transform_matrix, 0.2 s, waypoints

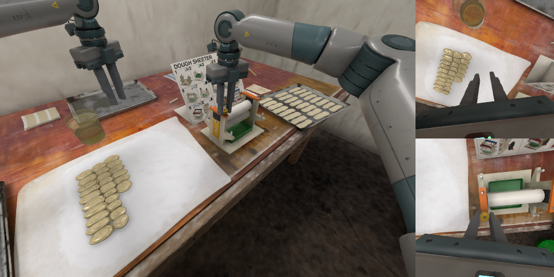R 663 -62 183, 0 -1 -100, 44 -90 0, 25. L 649 310 238, 0 0 -100, 94 -34 0, 29. Base. Head 0 42. Camera 140 1 515, 74 0 -67, 0 -100 0
right matrix: 0.897 0.441 -0.003 0.663 0.441 -0.897 -0.007 -0.062 -0.006 0.005 -1.000 0.183; gripper: 0.025
left matrix: 0.344 0.939 0.000 0.649 0.939 -0.344 -0.002 0.310 -0.002 0.001 -1.000 0.238; gripper: 0.029
base: 0.000 0.000 0.000
head: -0.001 0.732

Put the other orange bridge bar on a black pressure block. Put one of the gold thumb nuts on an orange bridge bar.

right matrix: 0.897 0.441 -0.003 0.663 0.441 -0.897 -0.007 -0.062 -0.005 0.005 -1.000 0.179; gripper: 0.000
head: -0.003 0.732
